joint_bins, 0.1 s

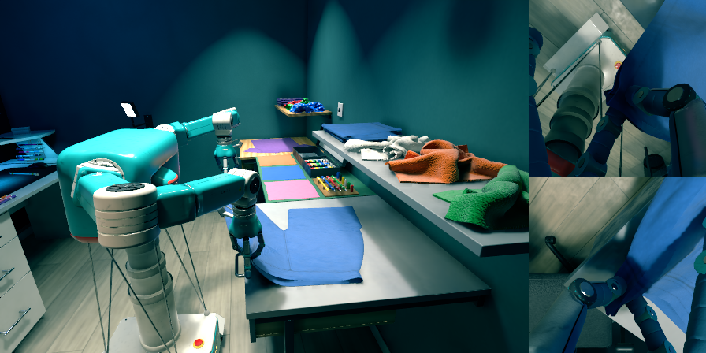R joints 79 75 -74 116 94 -82 54, 424 -296 844, -1 1 -100, 100 7 -1, 2, tips 0 1 121, 85 0 118, 0 16 122, -85 0 118. L joints 94 53 -63 126 -75 94 99, 333 132 939, -1 0 -100, 100 8 -1, 0, tips 0 17 122, 76 0 121, 0 4 121, -83 0 119. Torso joints 334. Base. Camera 469 -940 1298, 2 94 -33, 100 -3 -3

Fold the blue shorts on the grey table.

130 132 130 134 131 126 131 0 128 128 128 128 128 128 128 128 128 128 128 128 131 129 131 130 133 129 131 0 128 128 128 128 128 128 128 128 128 128 128 128 128 128 128 128
